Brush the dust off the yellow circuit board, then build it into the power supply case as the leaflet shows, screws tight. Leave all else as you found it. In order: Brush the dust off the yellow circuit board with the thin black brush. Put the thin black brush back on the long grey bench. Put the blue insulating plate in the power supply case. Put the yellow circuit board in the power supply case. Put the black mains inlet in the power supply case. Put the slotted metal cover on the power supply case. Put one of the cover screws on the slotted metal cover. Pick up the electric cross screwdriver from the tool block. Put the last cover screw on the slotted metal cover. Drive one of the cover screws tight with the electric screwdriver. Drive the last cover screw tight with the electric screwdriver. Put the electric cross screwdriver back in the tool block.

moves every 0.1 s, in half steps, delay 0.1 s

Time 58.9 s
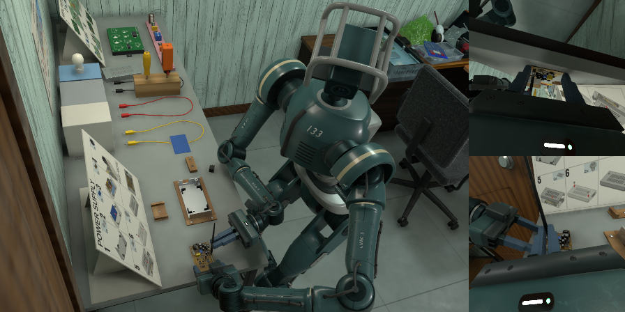C545 R512767424414516451450500587006e527764518 L511781414474562574406500466061e596721365

R505502482
R496504512
R492504527
R499502506
R504502488
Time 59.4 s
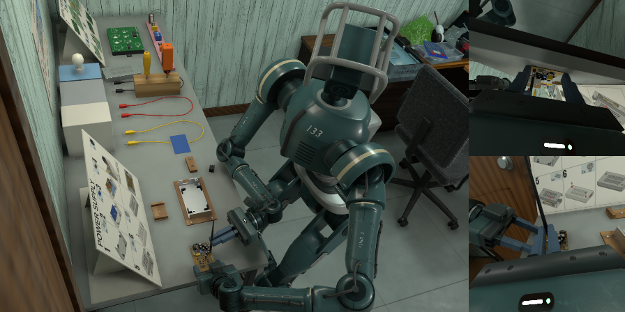C545 R512767425415516450450501586006e526764520 L511781414474562574406500466061e596721365

R502502489
hold
hold
R500492500
R500480500
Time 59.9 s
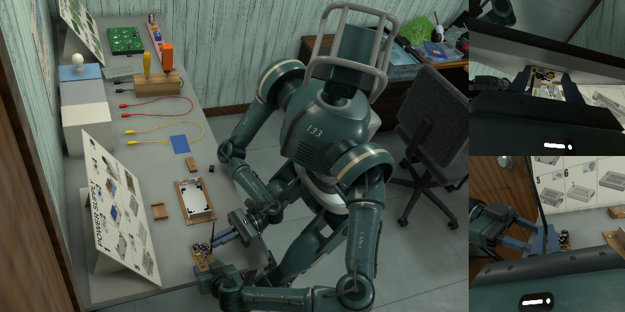C545 R512767424414516451450500587006e527764518 L511781414474562574406500466061e596721365

R500470500
R498472501
R488484500498500501500
R478496500
R474504500
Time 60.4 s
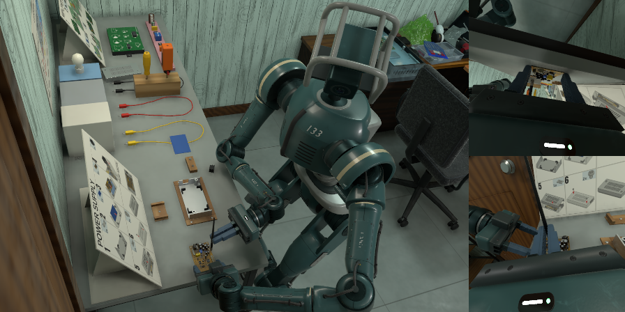C545 R512762424415516451450500587006e526763517 L511781414474562574406500466061e596721365

R477506501
R485512503
R494520502
R500524500
R502522499
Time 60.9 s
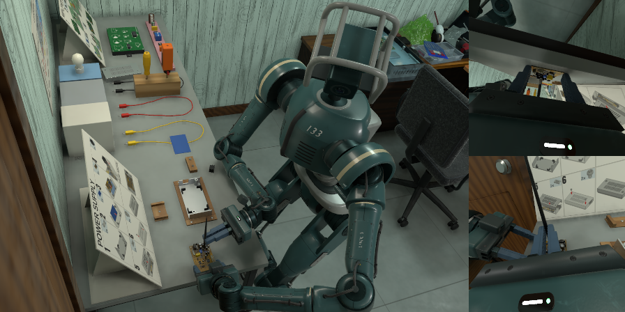C545 R507764424414516451450500587006e524763520 L511781414474562574406500466061e596721365

R500514500
hold
hold
R499502506
R497504514
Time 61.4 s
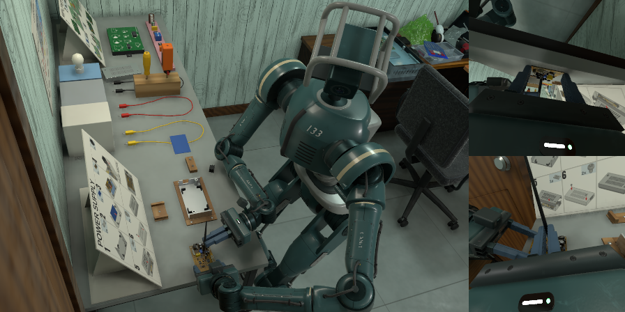C545 R507767424414516451450500587006e524763520 L511781414474562574406500466061e596721365

R501504504
R508504483
R508504483
R496504512
R493504519
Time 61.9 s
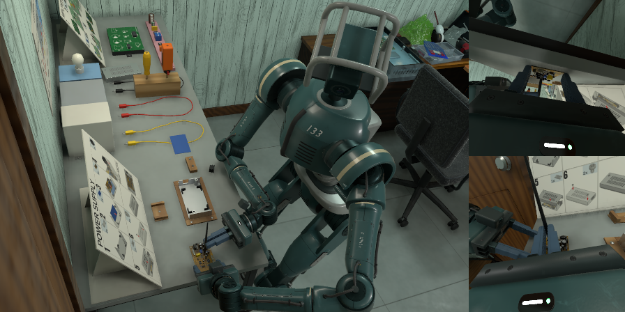C545 R508767423414515451450500587006e525763519 L511781414474561574406500466061e596721365

R503504491
hold
R498504508
hold
R503504491
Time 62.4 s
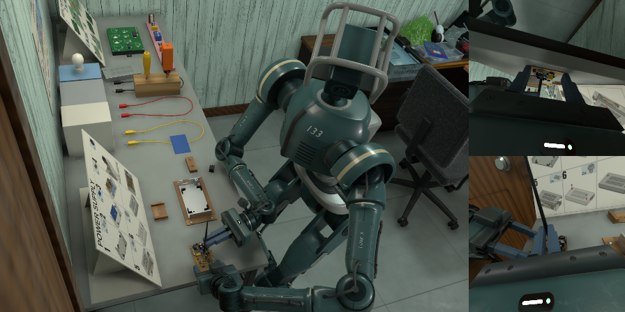C545 R507767425415515450450501586006e525763520 L511781414474562574406500467061e596721365

R506504484
R497504509
hold
R503504491
R506504484
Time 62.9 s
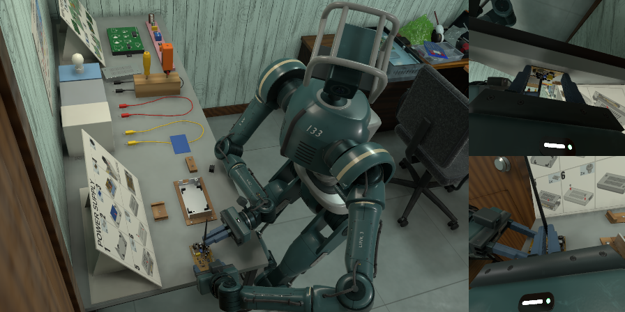C545 R507767425415515450450501586006e524764521 L511781414474562574406500466061e596721365

R497504509
R493504519
R503504491
hold
R497504509
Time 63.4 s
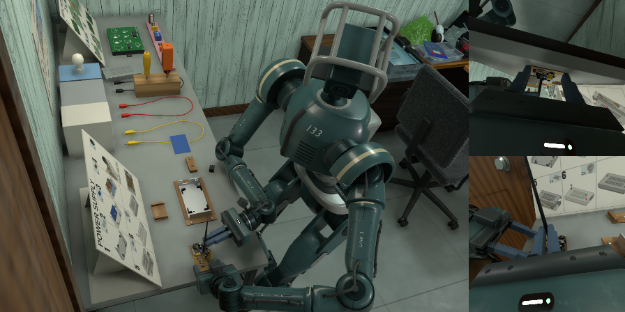C545 R507767423414515451450500587006e525764520 L511781414474562574406500466061e596721365

R493504519
R503504491
R506504484
R497504509
R493504519
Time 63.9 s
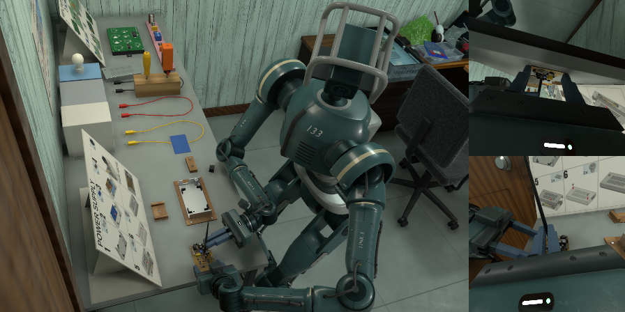C545 R508767423414515451450500587006e526764519 L511781414473561574406500466061e596721365

R503504491
R506504484
R497504509
hold
R503502491
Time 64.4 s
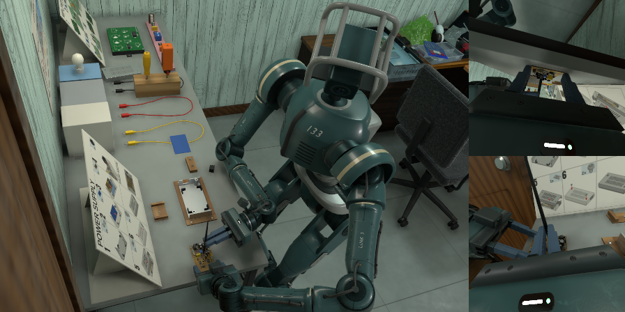C545 R507767425415515450450501586006e525764520 L511781414474562574406500466061e596721365

R506504484
R497504509
hold
R503504491
R507502478
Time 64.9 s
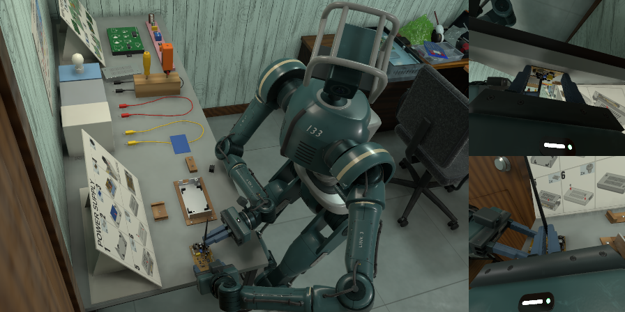C545 R507767425415515450450501586006e525764521 L511781414474562574406500466061e596721365

R502502496
R494502513
hold
hold
hold
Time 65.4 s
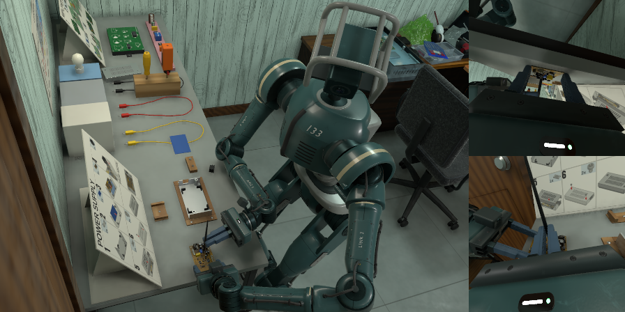C545 R507767424415516450450500587006e525764520 L511781414474562574406500466061e596721365

R498492501
R498480501
R500470500
R497472499
R487484499
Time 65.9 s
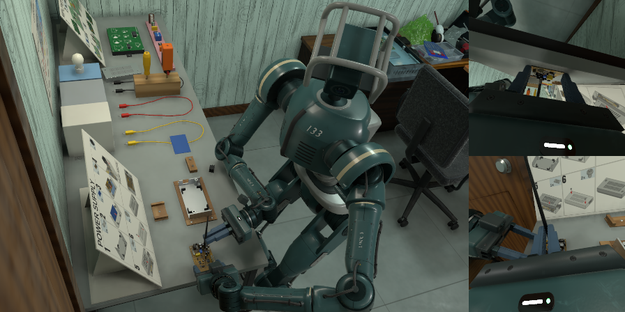C545 R507763424415516451450500587006e525763520 L511781414474562574406500466061e596721365

R476496497
R472504497
R474506498
R484512498
R494520499
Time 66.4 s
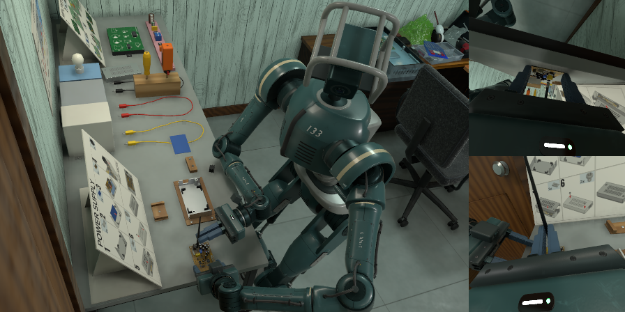C545 R501763424414516451450500587006e522762521 L511781414474562574406500466061e596721365

R500524500
R500522500
R500514500
R500506500
hold
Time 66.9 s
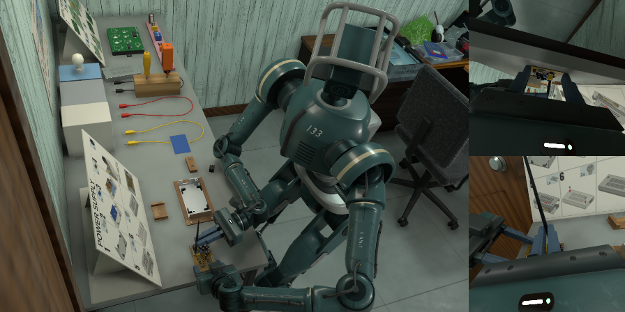C545 R501767424414516451450500587006e523763521 L511781414473562574406500466061e596721365

hold
R499504506
R496504512
R499504506
R507504481
R505502482
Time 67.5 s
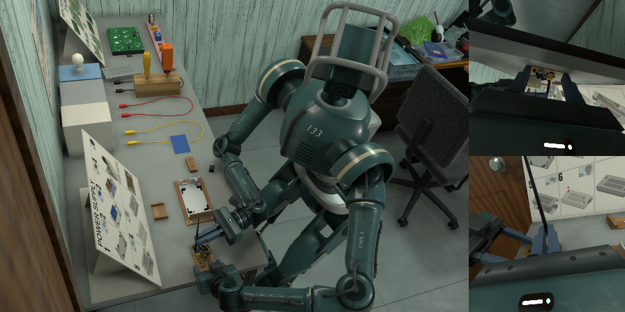C545 R501767425414515451450500587006e523763523 L511781414474562574406500466061e596721365

R494504513
R492504520
R503504491
hold
R497502509502500499500
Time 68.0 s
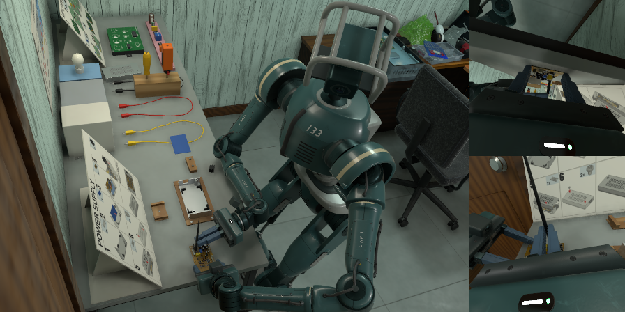C545 R501767423414515451450500587006e523763522 L511781414474562574406500466061e596721365

R493502519
R502502489
R505504482
R495504511
R492502520
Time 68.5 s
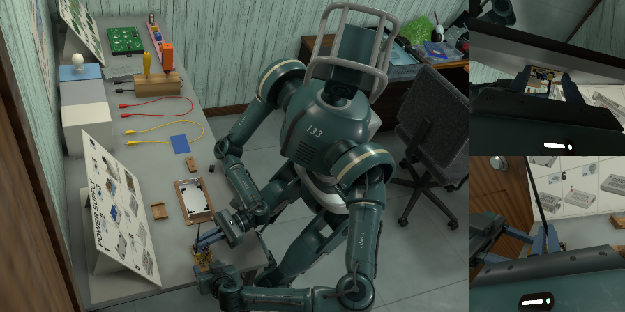C545 R501767423414516451450500587006e524763520 L511781414474561574406500466061e596721365

R503504491
hold
R497502509
hold
R503502491
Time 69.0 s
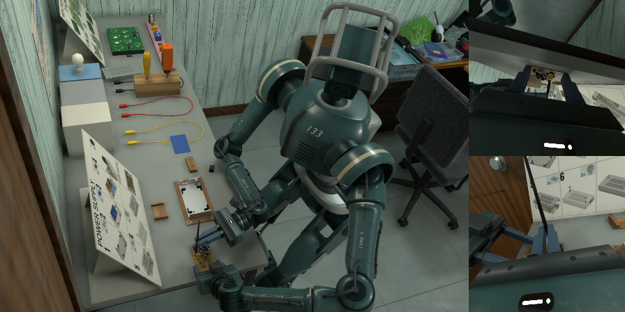C545 R501767425414516451450500587006e523763522 L511781414474561574406500466061e596721365

R507504481
R497504509
hold
R503502491
R505504482
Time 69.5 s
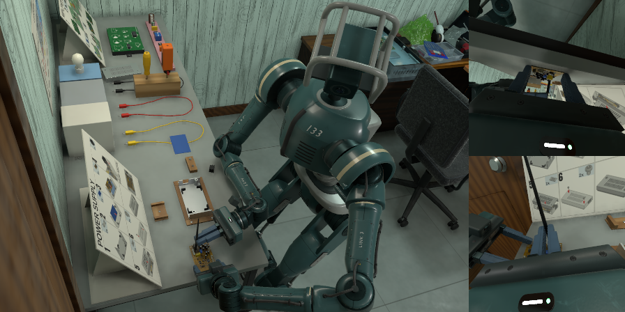C545 R501767425415515450450500587006e523763523 L511781414474562574406500466061e596721365

R497504509
R492502520
R503504491
R505504482
R497502509
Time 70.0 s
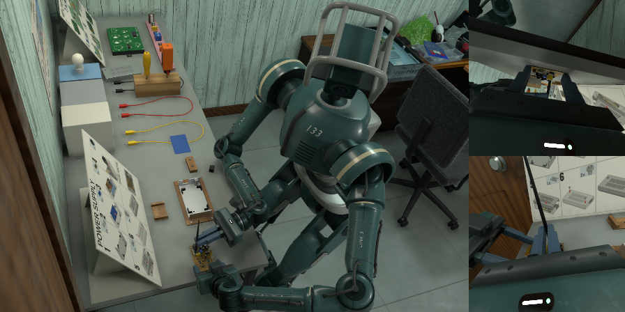C545 R501767423414515451450500587006e524763521 L511781414474562574406500466061e596721365

hold
R503502491
hold
R497502509
hold
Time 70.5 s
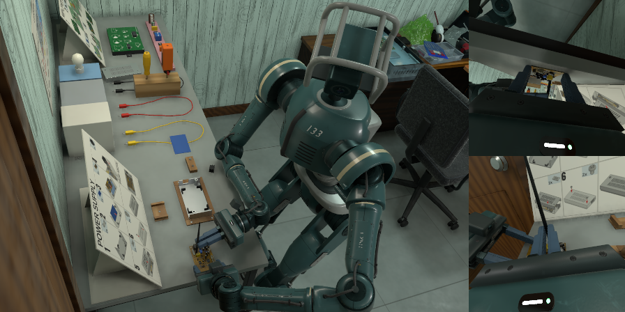C545 R502767423414515451450500587006e524763520 L511781414474562574406500466061e596721365

R503502491
R507502481
R497502509
R492502520
R503502491
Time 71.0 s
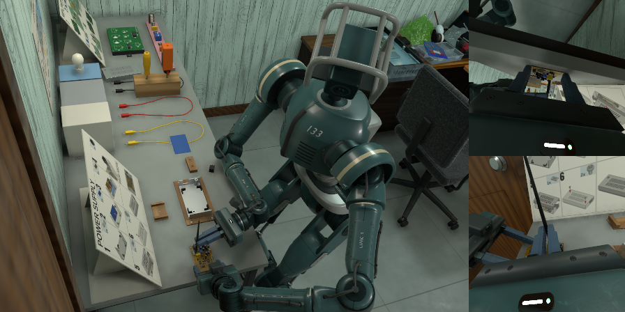C545 R501767425414516451450500587006e524763522 L511781414474561574406500466061e596721365

R509502477
R502502496
R493502514
R494502513
hold
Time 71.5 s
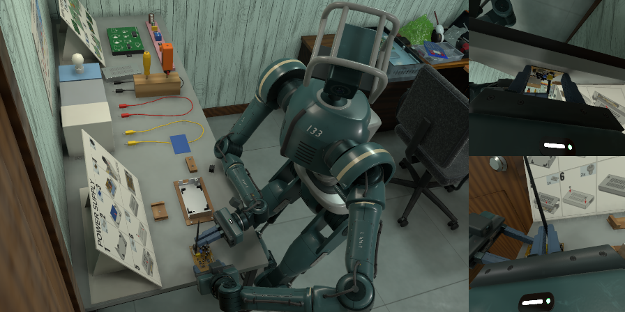C545 R501767424414516451450500587006e524763522 L511781414474562574406500466061e596721365

hold
R500490500
R500480500
R500470500
R498472501
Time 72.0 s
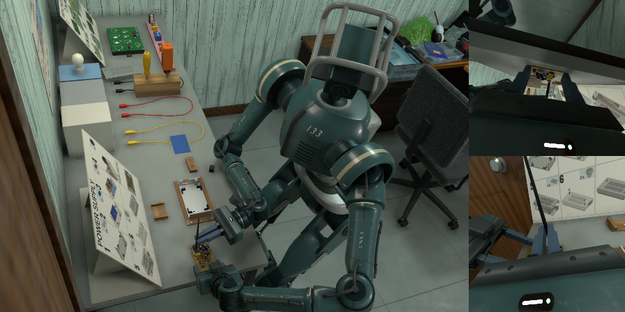C545 R501765424414516451450500587006e523763522 L511781414474561574406500466061e596721365

R490484507
R484496513
R483504518
R485506517
R489514512
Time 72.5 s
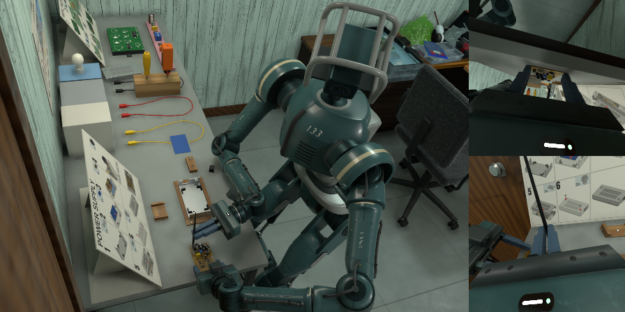C545 R498762427414516451450500587006e521763524 L511781414474562574406500466061e596721365

R495520503
R500524500
R502522499
R500514500
hold
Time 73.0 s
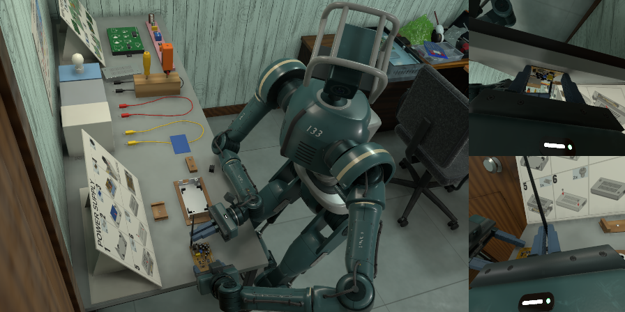C545 R497767428414516451450500587006e522763526 L511781414474562574406500466061e596721365

hold
R499502506
R496504512
R498504504
R505504482
R506504484
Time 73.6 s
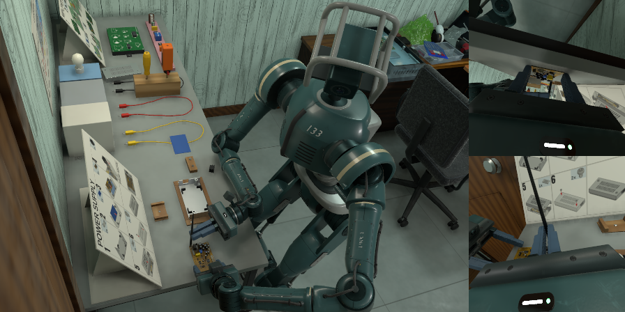C545 R497767429414515451450500587006e521763528 L511781414474562574406500466061e596721365

R498504511
R494504516
R502504492
hold
R498504508
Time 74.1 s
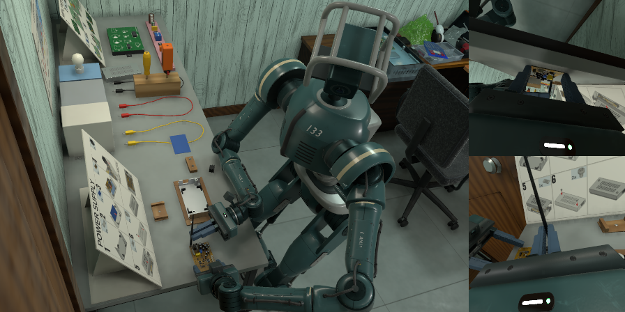C545 R497767428414515451450500587006e522764527 L511781414474562574406500466061e596721365

R494504516
R502504492
hold
R498504508
hold
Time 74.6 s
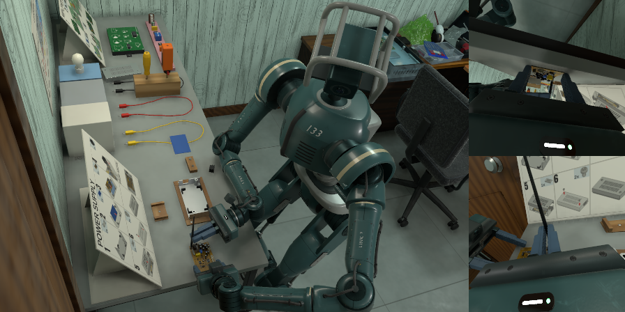C545 R497767427414515451450500587006e522764525 L511781414474562574406500466061e596721365

R502504492
R505504485
R498504508
hold
R502504492
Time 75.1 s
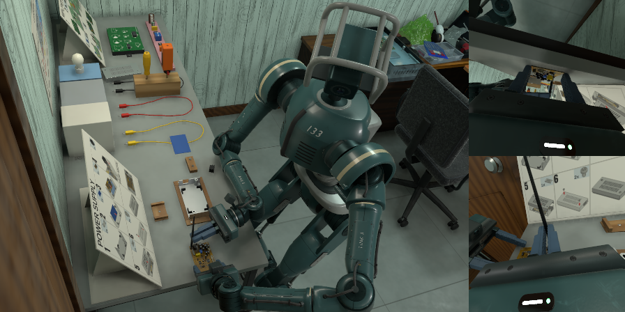C545 R497767428414515451450500587006e522764527 L511781414474562574406500466061e596721365

hold
R498504508
hold
R502504492
hold
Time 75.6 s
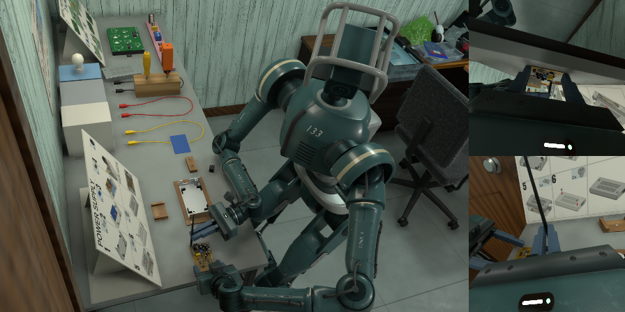C545 R497767429414515451450500587006e522764528 L511781414474562574406500466061e596721365

R498504508
R495504518
R502504492
R505504485
R498504508
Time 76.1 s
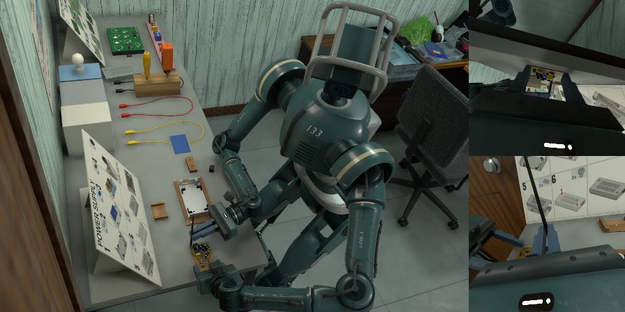C545 R497767428414515451450500587006e522764527 L511781414474562574406500466061e596721365

R494504520
R499504503
R504504488
hold
hold
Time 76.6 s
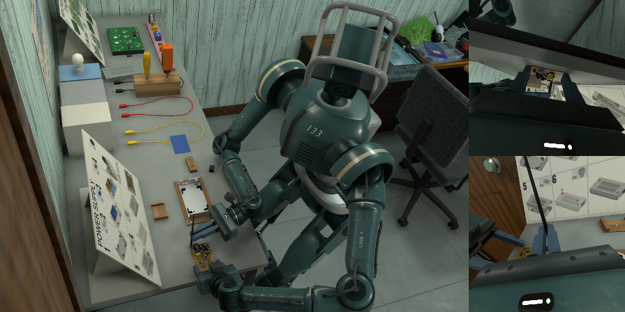C545 R497767428414515451450500587006e522764527 L511781414474562574406500466061e596721365

hold
R501492497
R501480497
R500470500
R502472503
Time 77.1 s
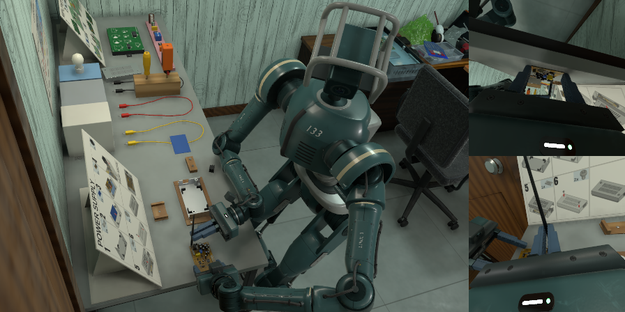C545 R497765427414516451450500587006e522764526 L511781414474561574406500466061e596721365

R509484511
R518496517
R525504520
R525506520
R516510513
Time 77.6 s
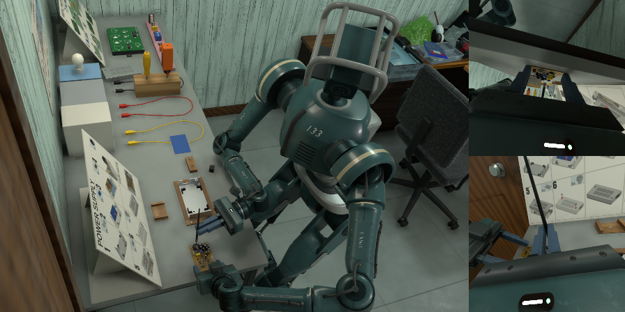C545 R502762431414516451450500587006e523764528 L511781414473562574406500466061e596721365

R506516506
R500520500
R499520498
R501516497
R502510496
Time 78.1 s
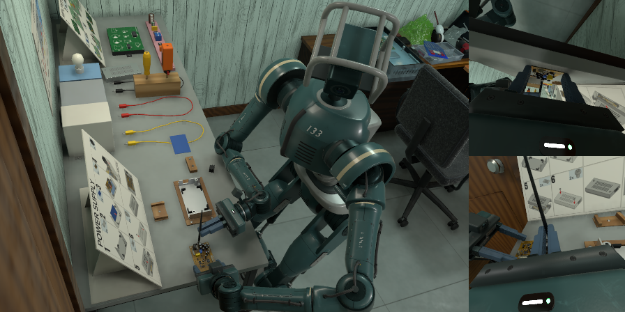C545 R503767432414516451450500587006e524766529 L511781414473562574406500466061e596721365

R502504496
hold
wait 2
R494504499
R491504501
R503504505
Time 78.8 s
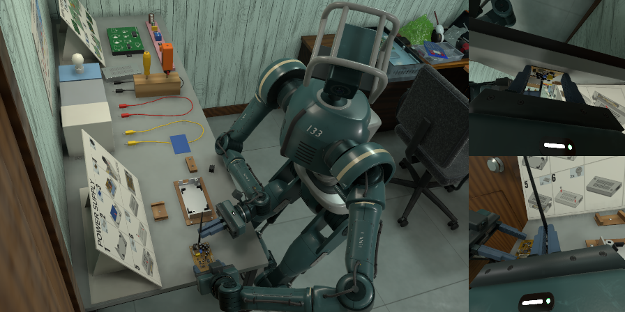C545 R503767431414515451450500587006e525766529 L511781414473562574406500466061e596721365

R517504508
R506504501
R485504495
R494504499
R513504506
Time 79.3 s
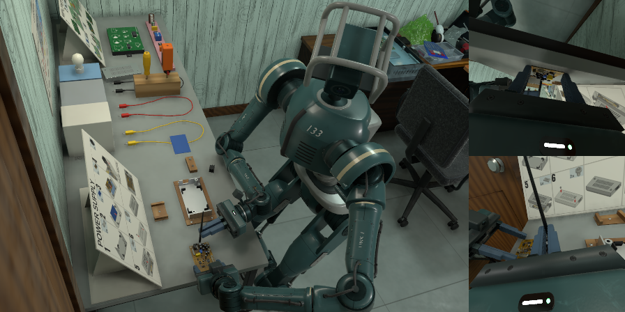C545 R503767432414515451450500587006e525766529 L511781414474562574406500466061e596721365

R506504501
R485504495
R494504499
R513504506
R506504501
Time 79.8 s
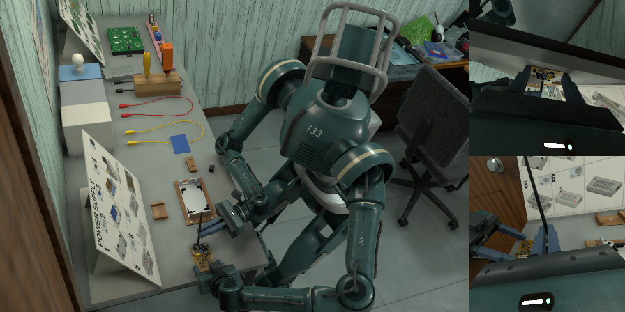C545 R503767432414515451450500587006e525766529 L511781414474562574406500466061e596721365

R485504495
R494504499
R514504507
R505504504
R485504495
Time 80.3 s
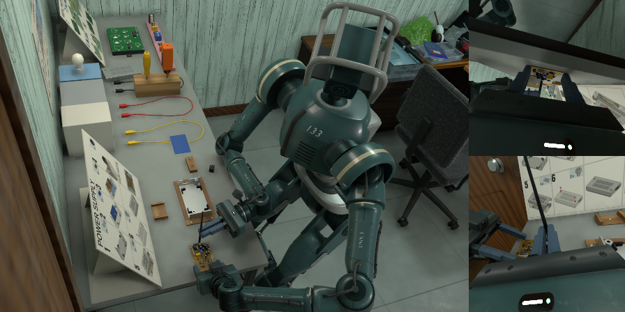C545 R504767432414515451450500587006e525766529 L511781414474562574406500466061e596721365

R493504497
R515504505
R507504503
R485504495
R493504500
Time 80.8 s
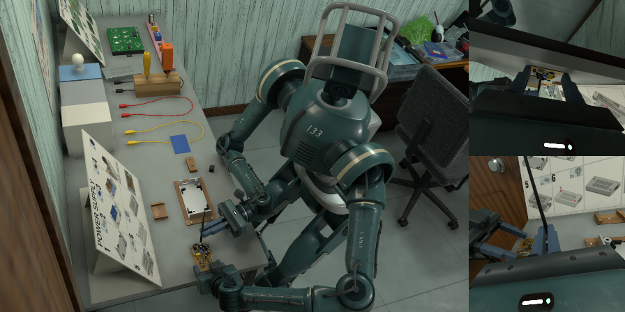C545 R504767432414515451450500587006e526766529 L511781414474562574406500466061e596721365

R513504506
R506504501
R487504494
R494504499
R513504506
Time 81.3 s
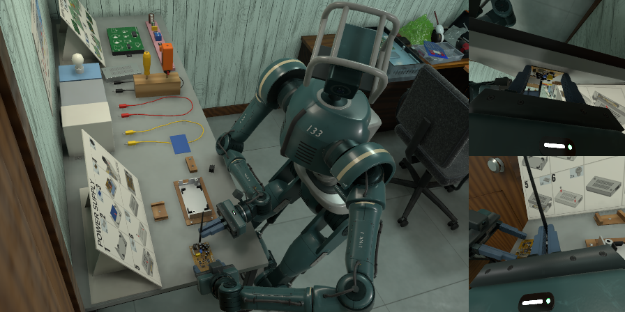C545 R503767432414515451450500587006e525766529 L511781414474562574406500466061e596721365

R504504502
R485504495
R494504499
R514504507
R505504504
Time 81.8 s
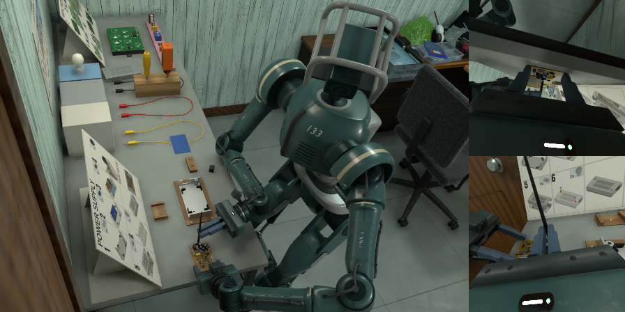C545 R503767432414515451450500587006e525766529 L511781414474562574406500466061e596721365

R485504495
R494504499
R515504505
R512504504
R494504499
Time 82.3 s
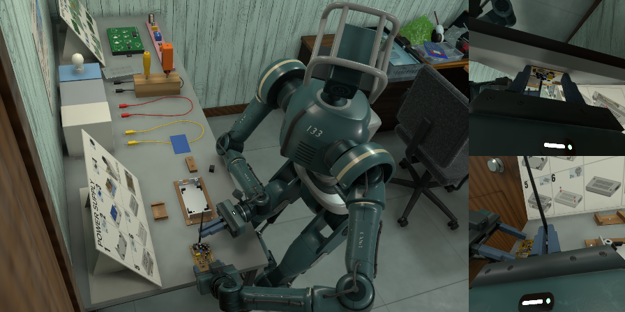C545 R504767432414515451450500587006e526766530 L511781414474562574406500466061e596721365

R488504496
hold
hold
hold
R498502501 L500500500500500500515
R498498501 L500498500
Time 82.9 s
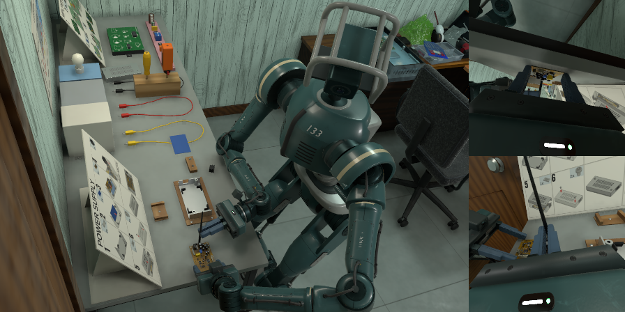C545 R503767432414515451450500587006e526766529 L511781414474562574406500466061e596721365

R498480501 L500478500
R498456501 L500458500
R498432501500502500500 L499454503497506502500
R496420505499506498500 L499462506491516504500
R489434517497516492500 L500474507481530508500
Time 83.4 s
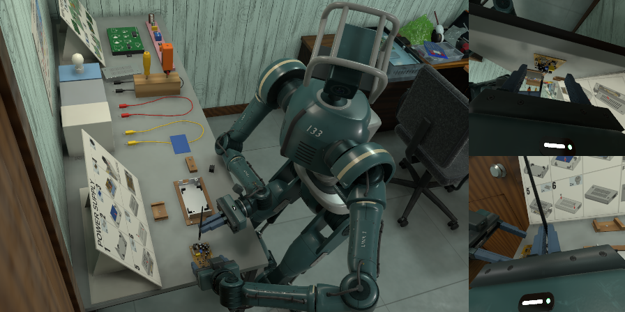C545 R503759432414516451450500587006e524765528 L511775414474562574405499468076e597718364

R484460530496526486500 L502484511474540512507
R478484543494538480500 L502492513471546514500
R475496553492548477500e543512467 L500496512468550514511e455478508
R474504555491552475500e572522464 L498500511468550514500e452476510
R475508557492552474500e565514464 L497500509468550514506
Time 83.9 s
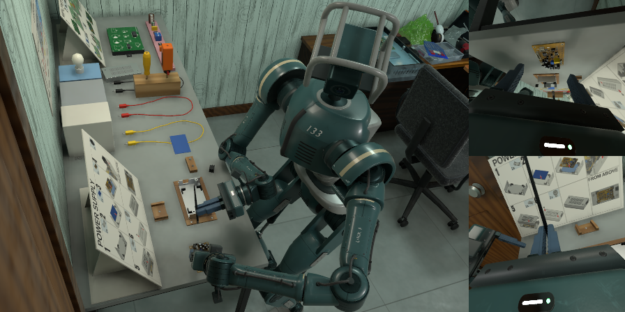C545 R498749441407527474476510597006e529766520 L511770417492576564401486505090e588713366

R475512557492552474500e527498465 L498500511468550514500
R477510553492548477500e501488468 L497498509468550514507
R485506536495532484500e498490479 L497500509468550514500
R495502515497514492500 L496500508471546514500
L499500506482530509500
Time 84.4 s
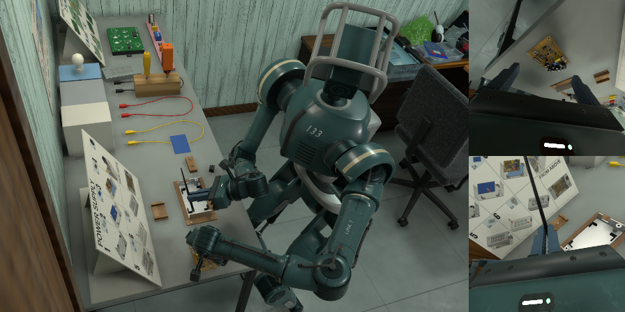C545 R492752454412546510520517597006e537766512 L510770419505592540417482553103e576708369

hold
hold
L500500500500500500500
R500498500
R500488500e497490499 L500490500e498490501
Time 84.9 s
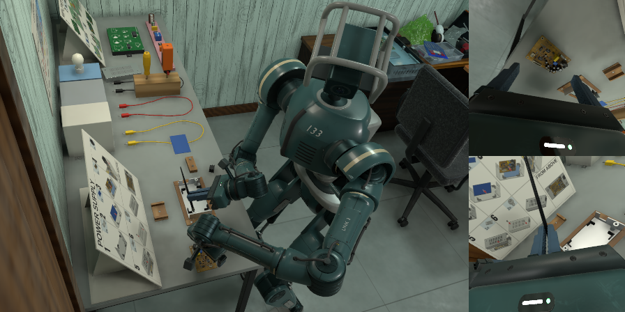C545 R492752455412547511521517596006e537766512 L510770420506595532426483565103e574706370

R500472500e497472499 L500474500e498474501
R500460500e500460500 L498460501e500460500
R500458500e501456502 L500458500e500458500
R500466500e501462502 L500464500e500462500
R500480500e501478502 L500480500
